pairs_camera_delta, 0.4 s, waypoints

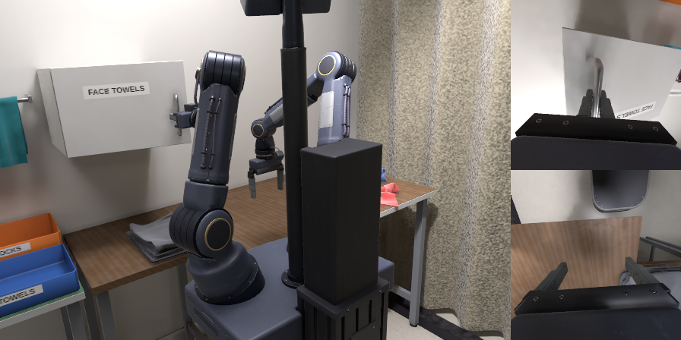R 42 72 1381, 6 96 28, -80 21 -55, 110. L -267 -180 1309, -71 -17 69, -71 23 -67, 12. Base. Camera 665, -6 -96 -28

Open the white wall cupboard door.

R: position x=+0 y=+0 z=-1 | L: position x=+21 y=+10 z=-39 rotation rx=+0.1 ry=+1.8 rz=+0.5 grip=-12 | base forward=+0 left=+0 turn_left=+0.0
